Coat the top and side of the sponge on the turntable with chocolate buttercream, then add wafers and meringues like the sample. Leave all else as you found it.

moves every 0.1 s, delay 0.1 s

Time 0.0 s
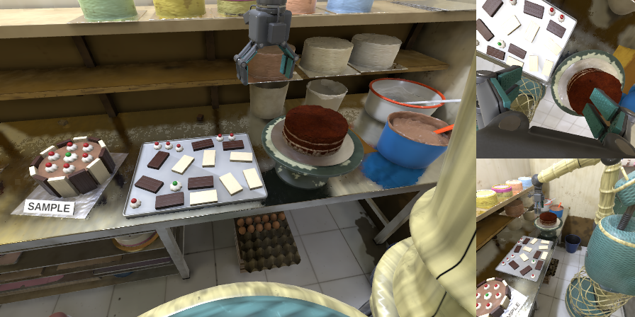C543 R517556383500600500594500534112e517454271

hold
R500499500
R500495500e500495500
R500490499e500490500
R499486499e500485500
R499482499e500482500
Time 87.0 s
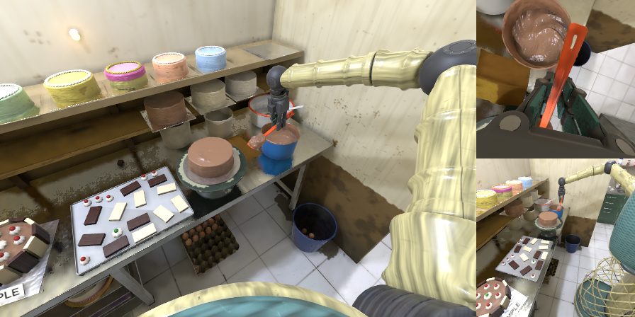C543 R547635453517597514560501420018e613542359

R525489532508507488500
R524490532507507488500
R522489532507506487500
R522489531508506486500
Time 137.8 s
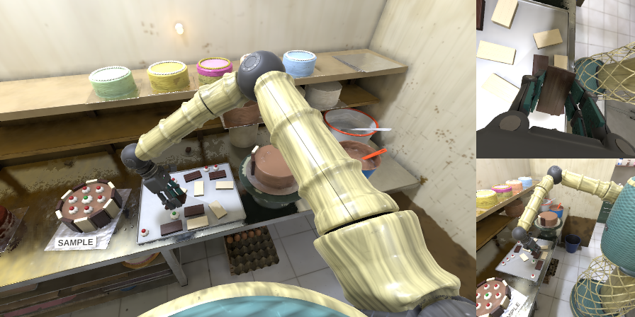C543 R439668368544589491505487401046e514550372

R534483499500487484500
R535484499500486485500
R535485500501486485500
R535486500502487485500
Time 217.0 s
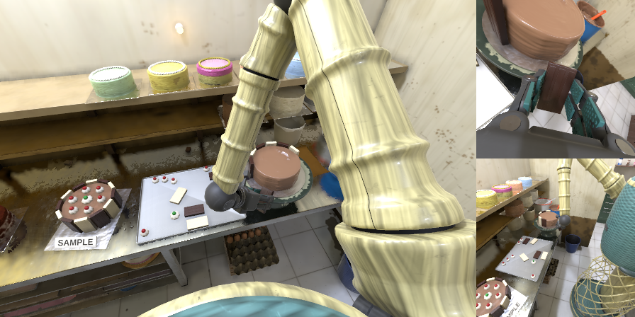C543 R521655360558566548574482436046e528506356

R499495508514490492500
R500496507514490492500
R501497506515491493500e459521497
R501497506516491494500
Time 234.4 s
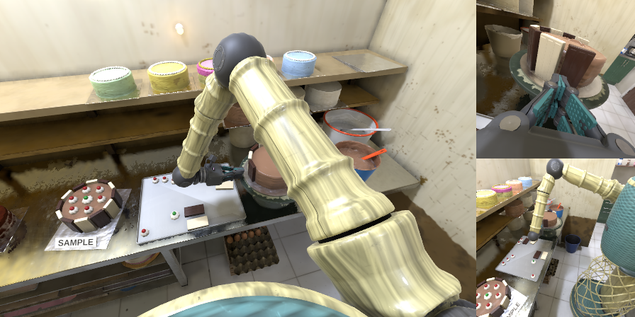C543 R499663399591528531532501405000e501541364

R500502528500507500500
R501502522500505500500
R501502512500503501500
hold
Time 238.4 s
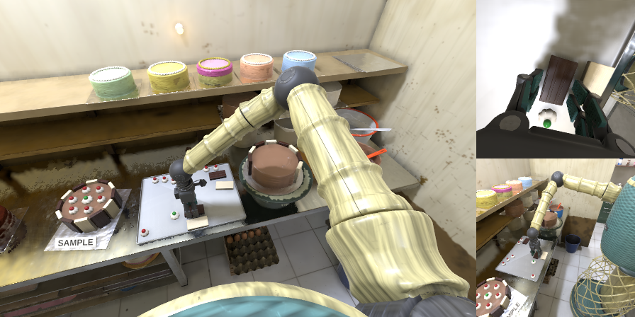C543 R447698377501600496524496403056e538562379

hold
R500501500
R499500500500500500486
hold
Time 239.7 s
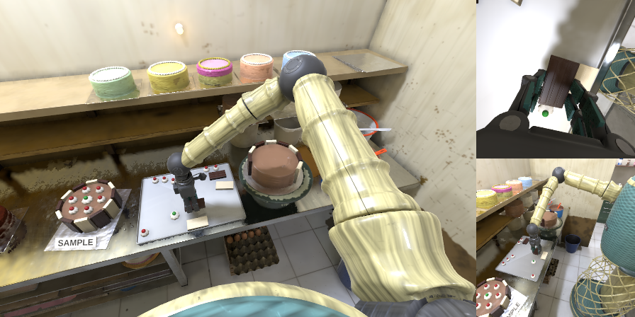C543 R450685377505600497527496404046e541555378

R532469498501491484500
R532472498502491483500
R532475498503490483500
R531477497504490484500
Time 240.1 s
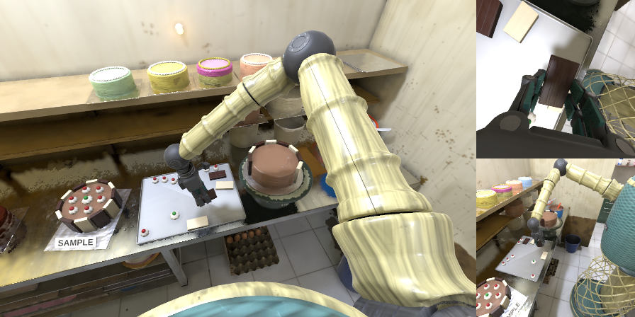C543 R464673376527596502538491408046e541542375

R530479498505490484500
R529480498506490484500
R528482498507490484500
R527484498507490485500
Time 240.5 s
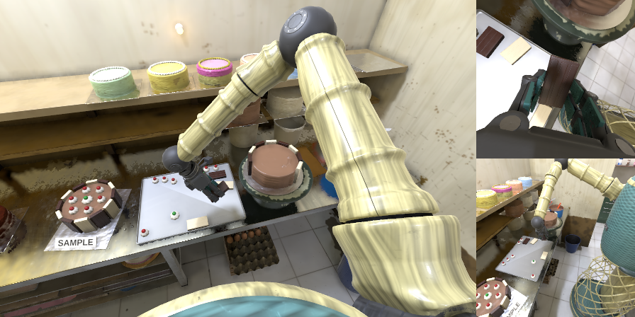C543 R477664375546587515549489414046e536531370

R527486498508490485500
R526487498509490486500
R525488498510490487500
R524489499510490487500
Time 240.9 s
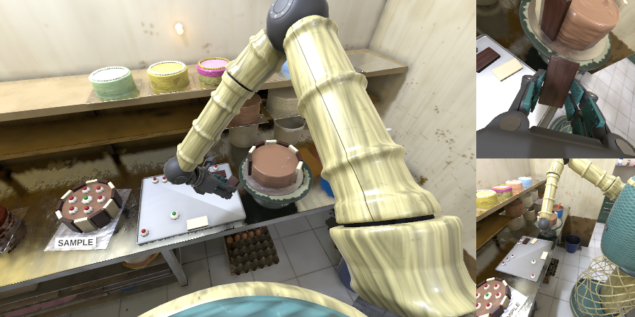C543 R488658374559573533559489420046e528522365

R524492498511490487500
R523493498511490488500
R522494498512490489500
R521495498513491489500
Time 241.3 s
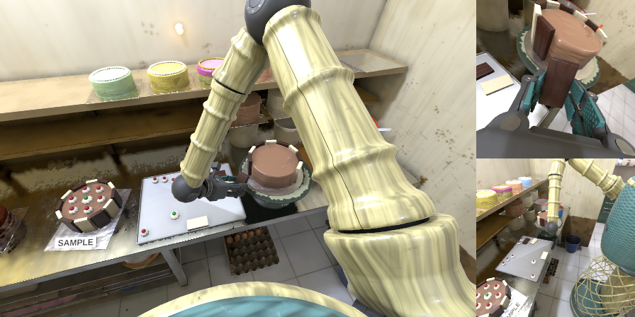C543 R499655374564556553569490428046e518518360

R520497498513491490500
R520499498514490491500
R520500498515490491500
R519500497515491492500
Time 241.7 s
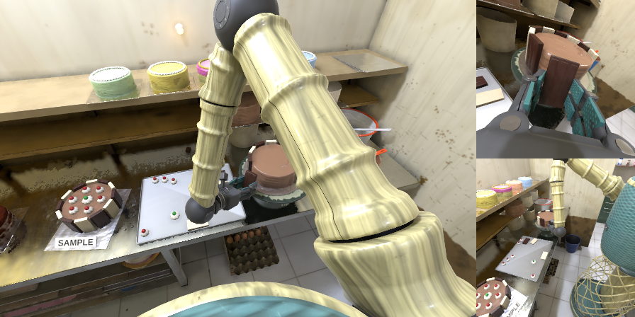C543 R508654373561534572577494437046e504520356

R518502497515492492500
R517503498515492493500
R514504498513493495500
R512504497511494496500
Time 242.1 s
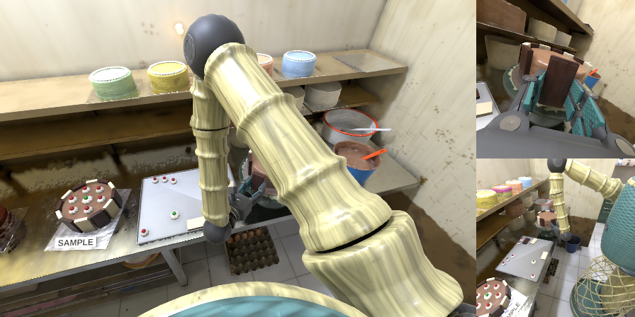C543 R516655373554511584584498446046e489532354

R508503498508496497500
R504502499505498498500
hold
R501500499
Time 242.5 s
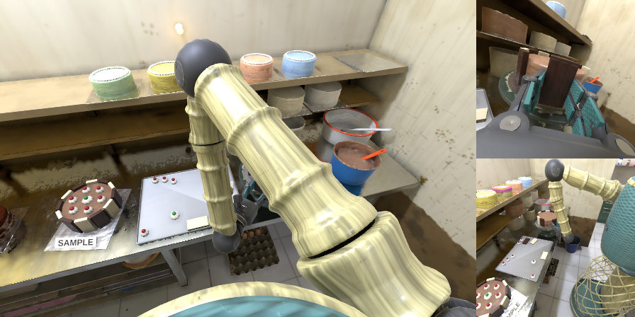C543 R519657372550500587587501450046e483541354

hold
hold
hold
R503502506
R506504512
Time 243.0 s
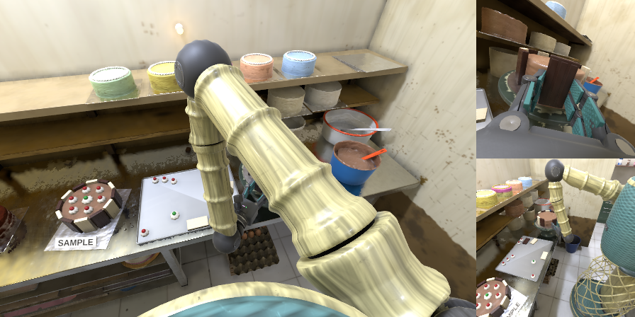C543 R519657372550500587587501450046e483542354

R508506515501499500500
R508506514501499499500
R506506510
R503505506
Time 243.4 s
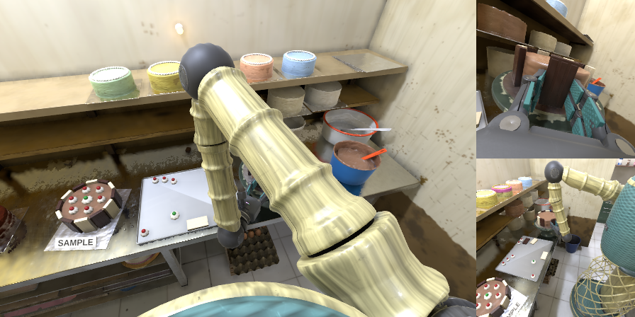C543 R522659378549498587587501451046e484544356

hold
R500501501500500500510
R500501500500500500508
hold
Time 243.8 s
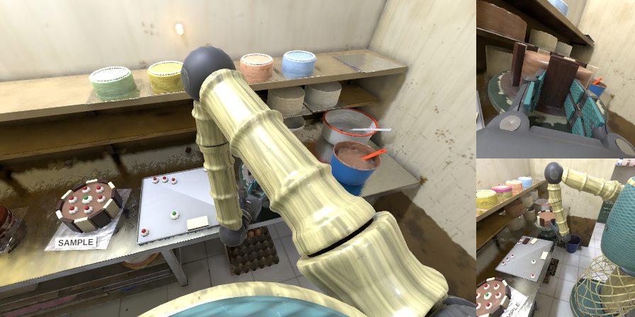C543 R523660380549498587587501451050e485545357

hold
hold
R497499493
R492497487
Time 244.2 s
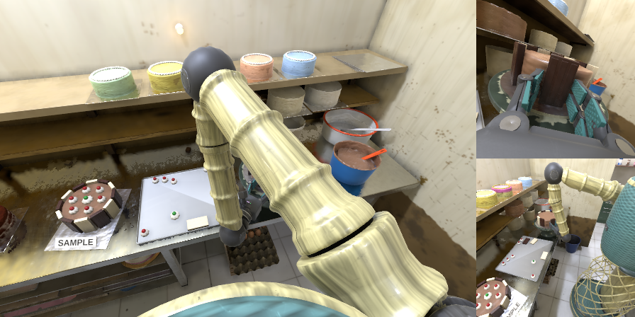C543 R523660379549498587587501451054e485545357

R486495482498502501500e499493497
R483495480496503502500
R482495489493506504500
R482496499489508506500
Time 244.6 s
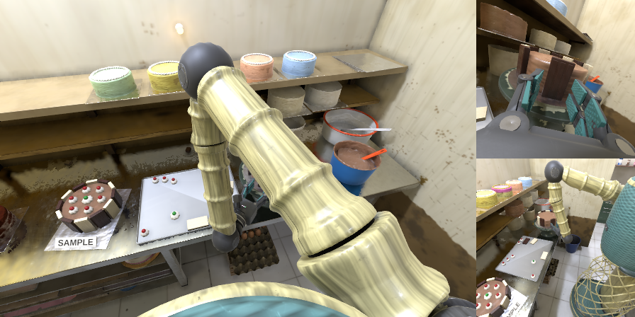C543 R518658372551502586586500449054e484542356

R481496505487510508500
R481498507487511509500
R482499508488510510500
R482501509488510510500
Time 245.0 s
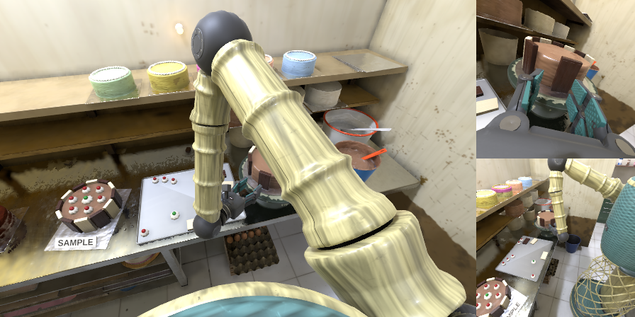C543 R510657373561522576578499437054e494529356

R483502510488511511500
R484503511488511511500
R484505512489510512500
R485507512490510513500
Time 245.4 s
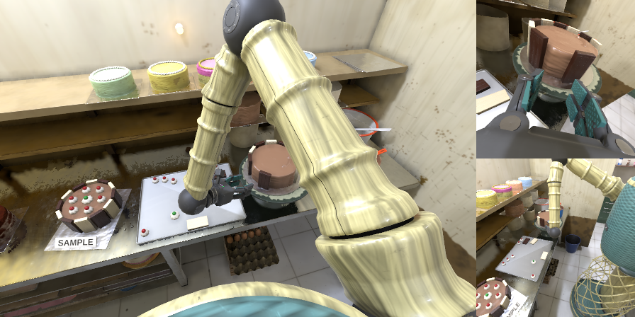C543 R502658377567545559567498426054e509523360

R486508512491511513500
R486509514491511513500
R487511515491510514500
R488512515492510514500
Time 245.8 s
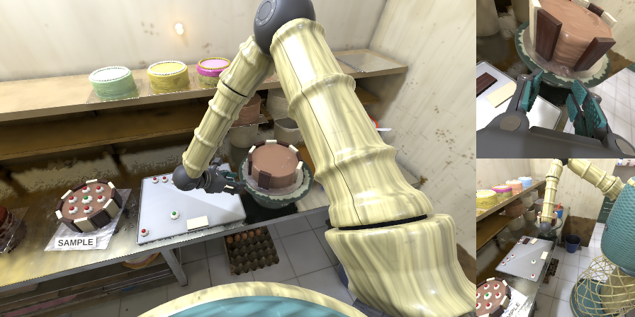C543 R495661383565565540554498416054e524524365

R489513516493511514500
R489514516494511515500
R490516518494510515500
R490517518495510515500
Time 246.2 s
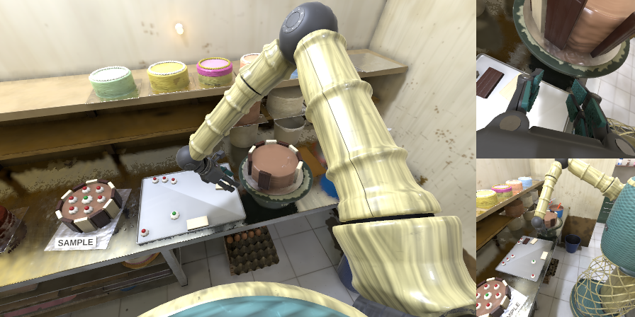C543 R490666390554581522540498409054e538530370

R491519519496511516500
R491520520496511516500
R492521521497510516500
R492523522498510516500
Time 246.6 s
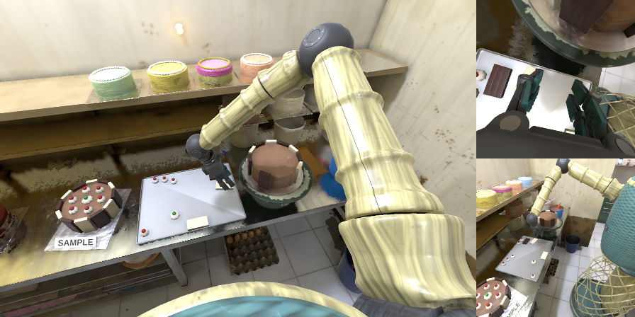C543 R485674398537593508526498403054e550539375

R493524522499510516500
R494524522499510516500
R496522520500509514500
R497518516501507512500
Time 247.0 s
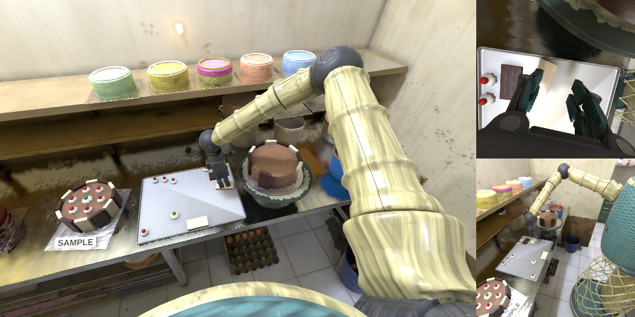C543 R482683408515599501511499401054e562551377

R497512510501504508500
R499507505501502504500
R499503502501501502500
hold
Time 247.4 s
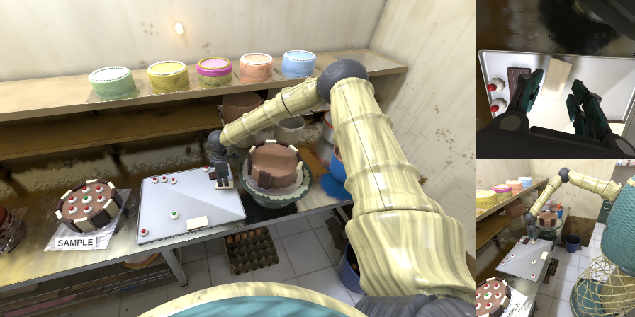C543 R481689414503600501503501400054e567558378

R500500499500500500500
hold
hold
R500508499
R500516499
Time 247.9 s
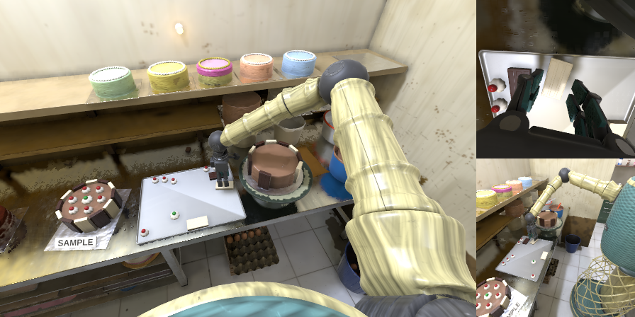C543 R481689414502600501503501400054e567558378

R500520499
R500518500
R501514500
R501509500
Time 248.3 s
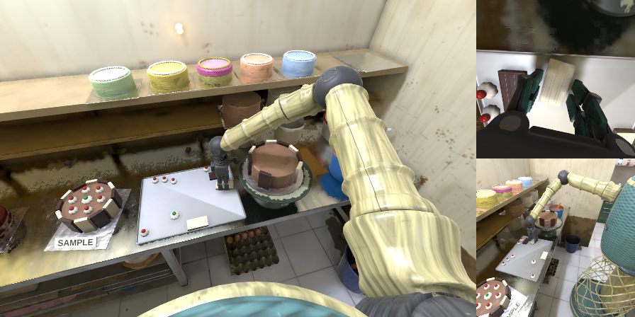C543 R481697414502600501503501400054e565563379

R500503500
hold
R500500499500500500488
hold
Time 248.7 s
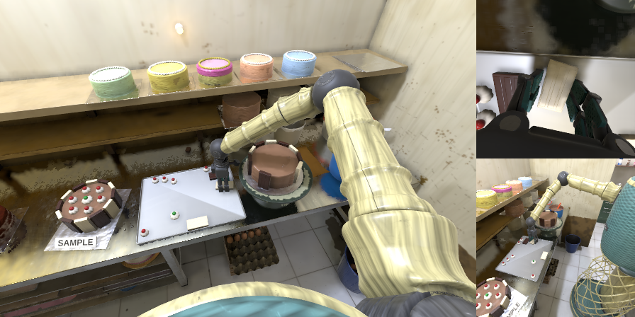C543 R481699414502600501503501400054e565564379

hold
R500499500500500500493
R500498500
R499492500
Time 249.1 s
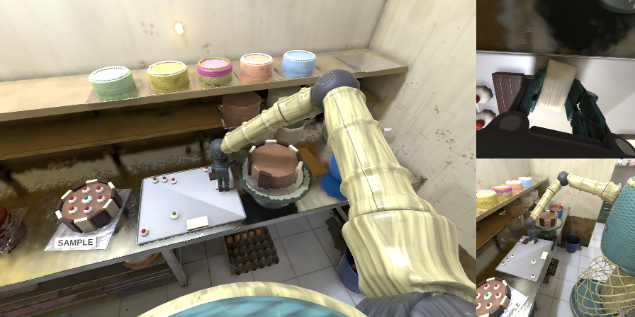C543 R481699414502600501503501400046e565564379

R499484499
R498472499500500498500
R497464497500499495500
R495465495500497490500
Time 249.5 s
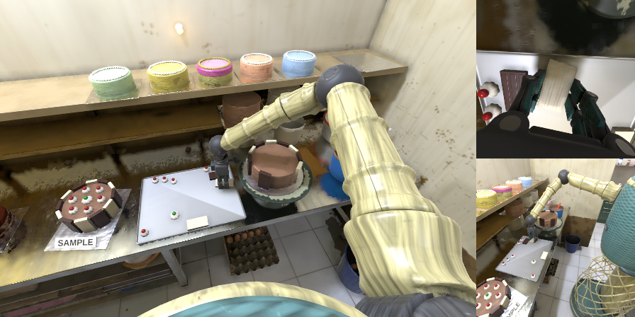C543 R481693413503600501503501400046e566560378

R495473493500496486500
R494479493500496483500
R495480493500495482500
R496480491501495481500
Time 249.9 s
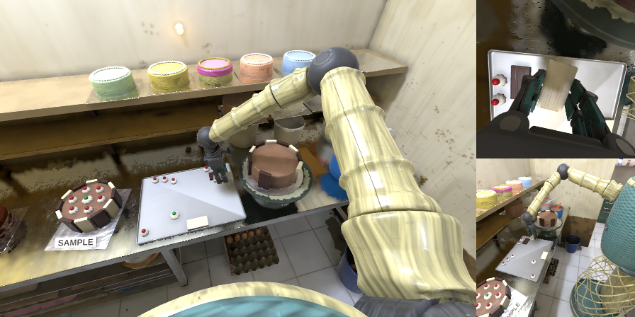C543 R479680411521598502508500400046e556550377

R498480491502495482500
R499481490502494482500
R499483490502494482500
R501483490503494481500
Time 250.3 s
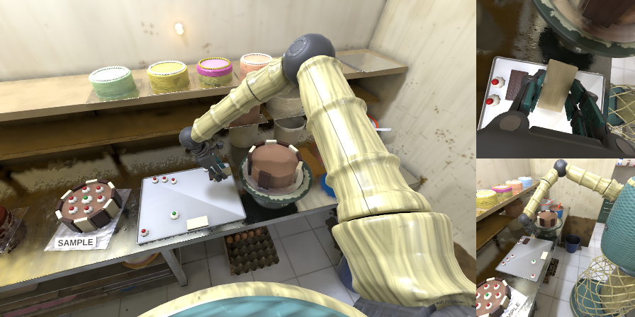C543 R479672407545589507516500401046e539543375

R502484490503495482500
R503485489504495482500
R505486489504494482500
R506486489505493482500
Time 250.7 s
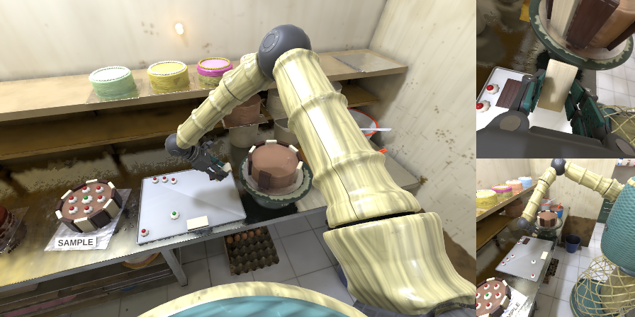C543 R480665403566574516524499403046e524538371

R507487489505494483500
R509489488505494483500
R511490488506494483500
R513491487506494483500
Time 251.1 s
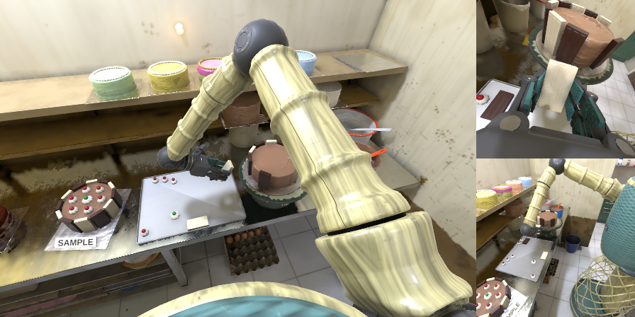C543 R483659398580553527533499406046e510535366

R514491487506493484500
R516493486507493484500
R518494485508493484500
R520496485508493485500
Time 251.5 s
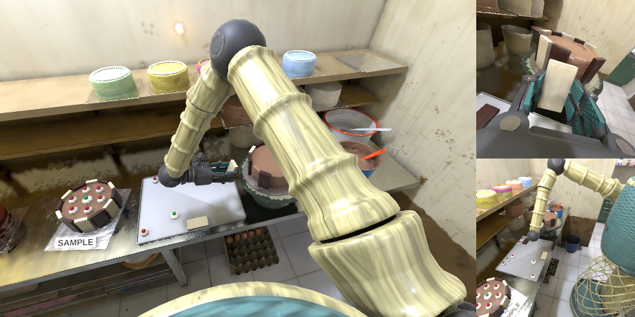C543 R490656392587530540542500409046e499535361

R521496486508494485500
R520497486507495487500
R517499488506495490500
R512500492504497494500
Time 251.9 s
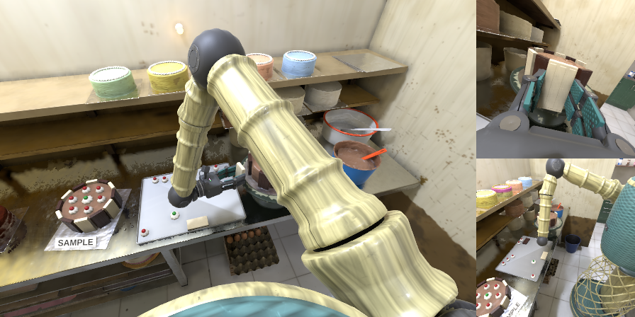C543 R499654386586506551551500414046e489538357

R507501496503499496500
hold
R500500499
hold
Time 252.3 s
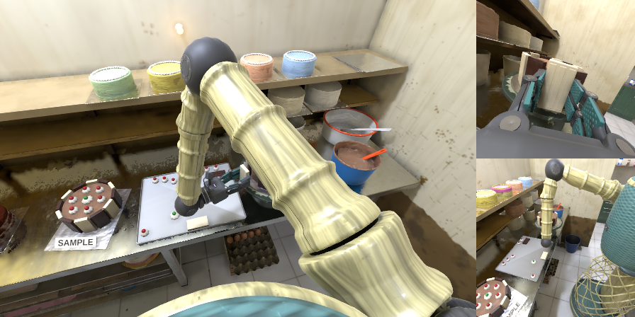C543 R503655384585497553553501415046e486541356

hold
hold
hold
R506502504
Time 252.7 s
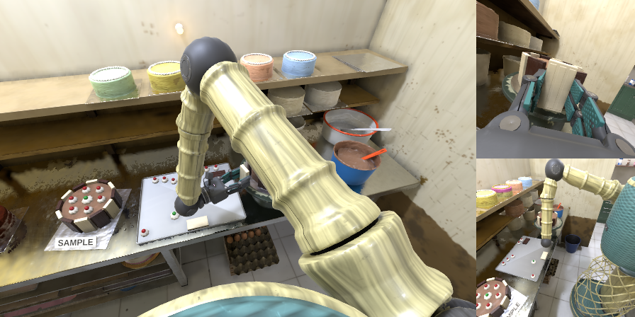C543 R503655384585497553553501415046e486541356

R512503507
R515504509499501500500
R515504509499501501500
R511504507
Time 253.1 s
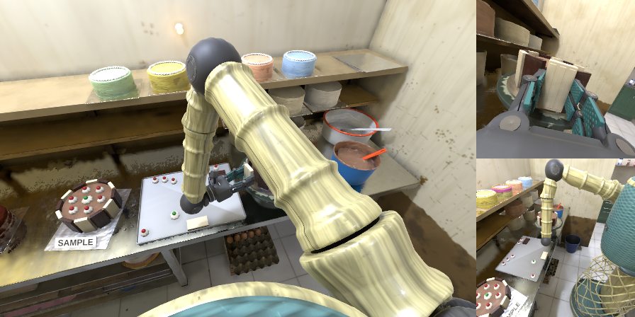C543 R508656388585498552552500415046e489541358

R506505504
R502503501
R500501500500500500510
R500500500500500500509
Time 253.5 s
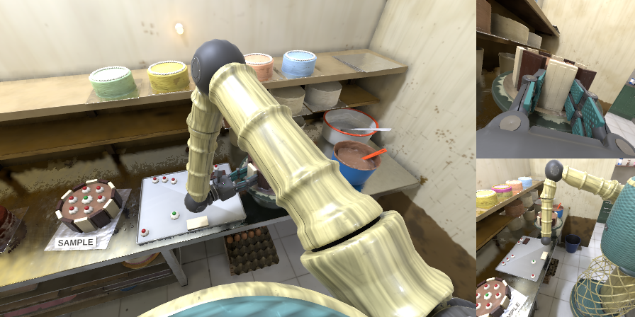C543 R510658389585498552552501415046e490543359

hold
hold
R499500499
R496500497
R493500495
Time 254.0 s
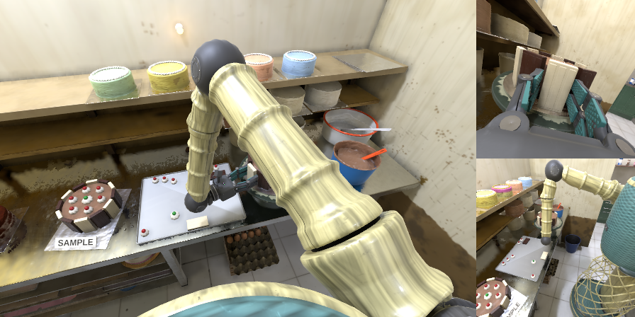C543 R510658389585498552552501415055e490543359

R491503494500500501500
R491505494499499501500
R493506496499499501500
R496505498
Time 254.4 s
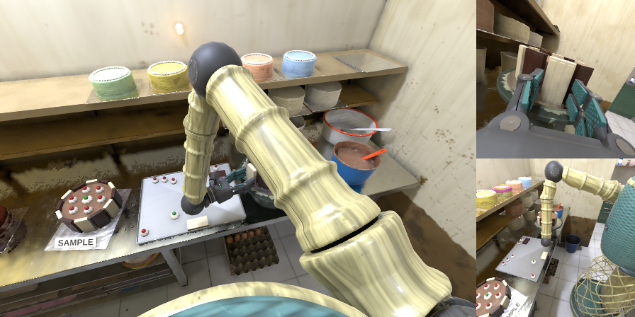C543 R507659386585500553553500415055e488544358

R498502499500499501500
R500500499
hold
hold
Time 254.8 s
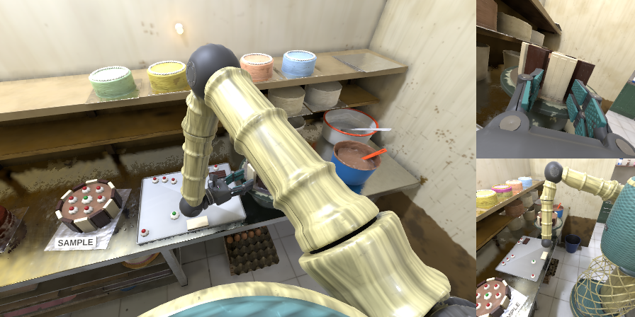C543 R506660386584501554554501416055e488544358

R500500500500501500461
hold
R500500500500500500500
hold
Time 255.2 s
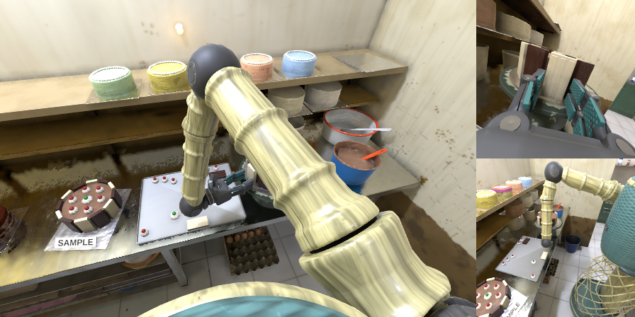C543 R506661386585501553553501415039e488544358

hold
hold
hold
R504499502
R508499505
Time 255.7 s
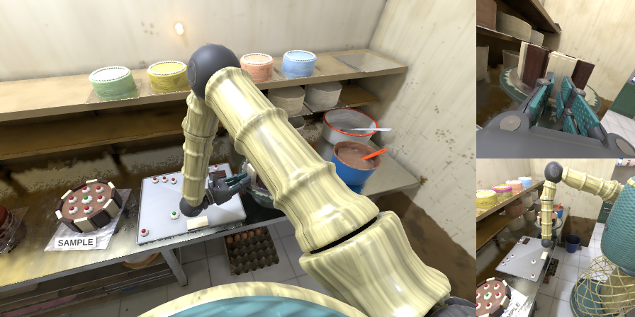C543 R506661386585501553553501415016e488544358

R509500506
R508500505
R505500503
hold
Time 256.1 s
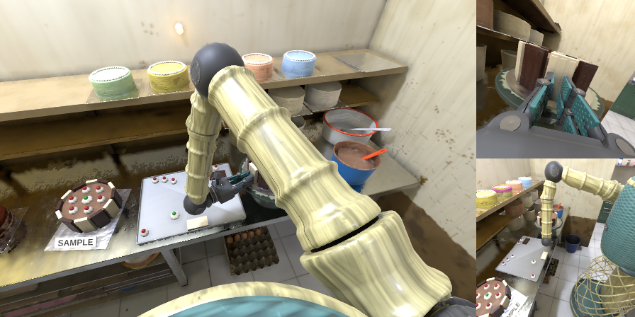C543 R509661388585501553553501415016e490544359

hold
R492497493
R484496486499500501493
R482495478498499504500
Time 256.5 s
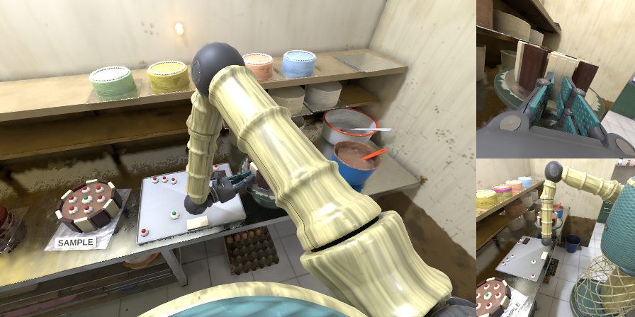C543 R508660387585501553553501415016e489544359

R488496472496499506487
R502497472494499509500
R515498478493498511500
R524499487493498510500
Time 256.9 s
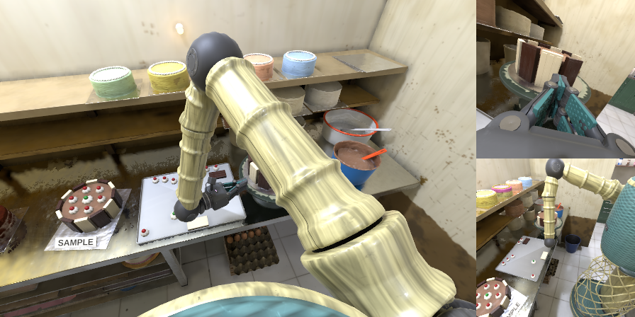C543 R504658377583511555555501416000e490538358

R526500495495499508500
R518506499497500505500
R510510501498501503500
R504512501
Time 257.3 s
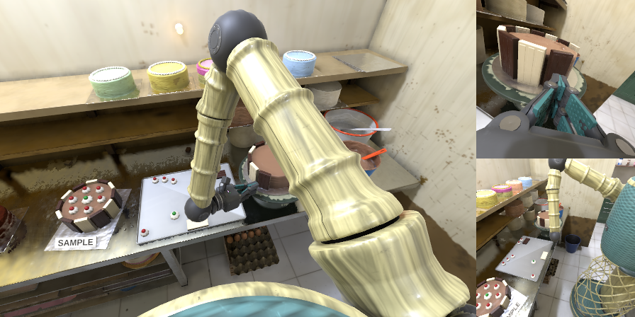C543 R513659373579525556557501418000e500531360

R501510502
R495506506500502500500
R489502511500504500500
R483502518500507500500
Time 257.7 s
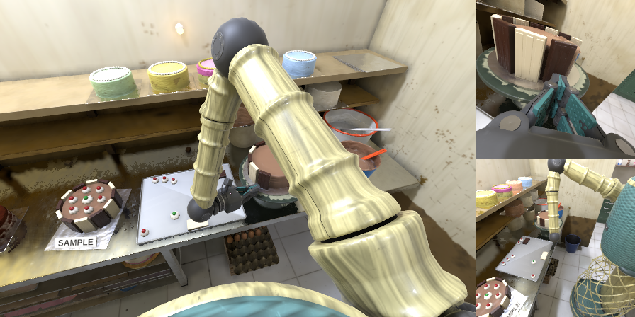C543 R514663375580527554555501417000e501534362

R480502524500509500500
R481502528500509501500
R483502530500509501500
R486503531500509500500
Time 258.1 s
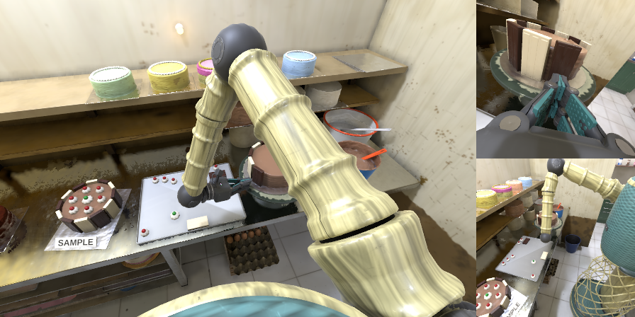C543 R506663384586526543544501410000e501537363

R488503533500509500500
R492503534500509501500
R495503534499509501500
R499503531499508501500
